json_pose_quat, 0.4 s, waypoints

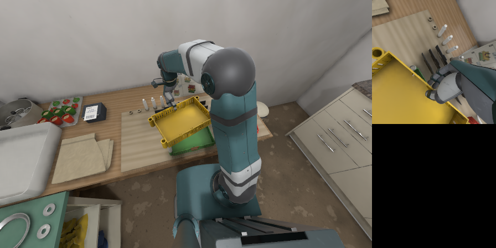R 457 205 227, -58 -31 -75, 66 36 -66, 12, tips 15 32 124, 24 59 125, 6 61 125. Base. Head -4 58. Camera 9 168 766, 53 -3 -84, -6 -100 0
{"arm": {"position": [0.457, 0.205, 0.227], "rotation": [0.181, -0.477, -0.806, 0.301], "gripper": 0.012, "thumb": [0.015, 0.032, 0.124], "index": [0.024, 0.059, 0.125], "middle": [0.006, 0.061, 0.125]}, "base": [0.000, 0.000, 0.000], "head": [-0.064, 1.006]}

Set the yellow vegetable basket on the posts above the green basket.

{"arm": {"position": [0.464, 0.146, 0.212], "rotation": [0.209, -0.583, -0.739, 0.267], "gripper": 0.000, "thumb": [0.016, 0.044, 0.120], "index": [0.024, 0.055, 0.124], "middle": [0.006, 0.052, 0.121]}}
